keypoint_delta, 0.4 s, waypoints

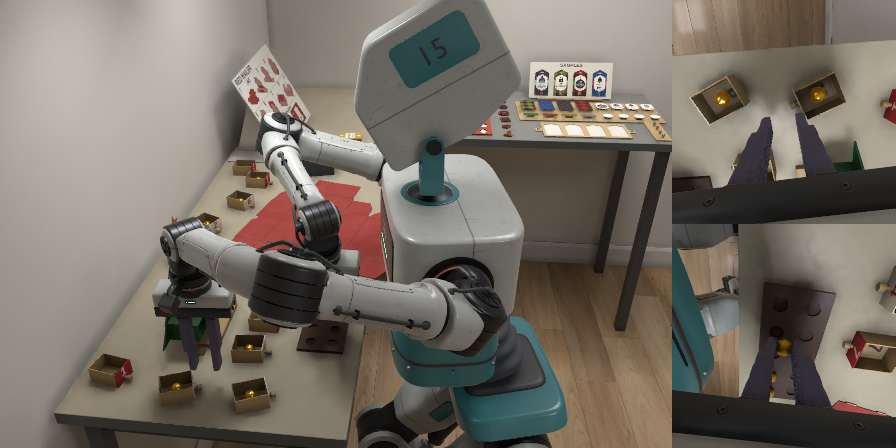R -38 799 1018, 3 97 26, -99 -1 14, 20. L -258 788 871, -1 100 0, -100 -1 6, 31. Base. Camera 1649, -1 50 86, 100 3 0

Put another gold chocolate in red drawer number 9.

R434463556498500500507501499 L502498504502501499502500500 B500500500
